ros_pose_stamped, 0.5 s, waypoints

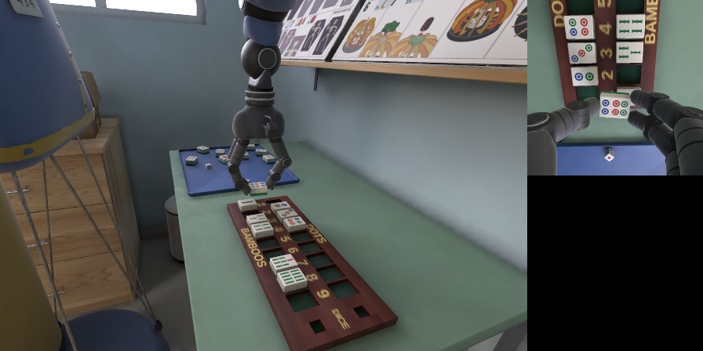R 547 -114 879, 0 1 -100, -100 0 0, 36, tips 0 -30 176, 15 29 178, -15 28 178. Camera 406 -655 1141, 25 88 -40, 96 -26 3
pose: {position: {x: 0.5473, y: -0.1140, z: 0.8791}, orientation: {x: -0.708, y: 0.706, z: 0.001, w: 0.003}}
gripper: {position: 0.0360}
thumb: {thumb_x: 0.0000, thumb_y: -0.0303, thumb_z: 0.1763}
index: {index_x: 0.0152, index_y: 0.0285, index_z: 0.1780}
middle: {middle_x: -0.0152, middle_y: 0.0279, middle_z: 0.1782}

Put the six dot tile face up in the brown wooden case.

pose: {position: {x: 0.5977, y: -0.2502, z: 0.8794}, orientation: {x: -0.727, y: 0.687, z: -0.002, w: 0.002}}
gripper: {position: 0.0212}
thumb: {thumb_x: 0.0000, thumb_y: -0.0252, thumb_z: 0.1752}
index: {index_x: 0.0152, index_y: 0.0238, index_z: 0.1770}
middle: {middle_x: -0.0152, middle_y: 0.0233, middle_z: 0.1771}
